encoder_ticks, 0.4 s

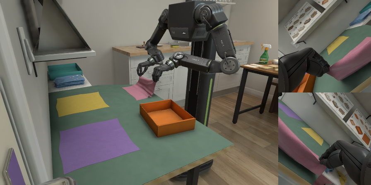R joints 9 43 -72 128 -41 -74 84, 363 -104 86, 43 2 -90, 90 3 43, 0, tips 12 34 104, 18 39 104, 5 42 105, -11 38 102, -23 40 92. L joints -10 34 -50 132 -42 -67 67, 361 105 106, 42 0 -91, -91 0 -42, 0, tips 12 -33 104, 18 -39 105, 5 -41 105, -11 -38 103, -23 -40 91. Torso joints 799. Base. Camera 876 1014 435, -38 -85 -37, -91 41 -1
2153,2541,1226,3499,1584,1202,3004,0,12,34,104,18,39,104,5,42,105,-11,38,102,-23,40,92,1934,2439,1476,3545,1569,1282,2810,0,12,-33,104,18,-39,105,5,-41,105,-11,-38,103,-23,-40,91,799,0,0,2048

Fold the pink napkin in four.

2100,2533,1271,3519,1566,1211,2972,0,17,64,87,15,23,96,4,31,100,-11,39,102,-23,40,92,1896,2432,1493,3596,1549,1273,2777,0,17,-63,88,15,-22,95,4,-33,100,-11,-38,103,-23,-40,91,800,0,0,2048
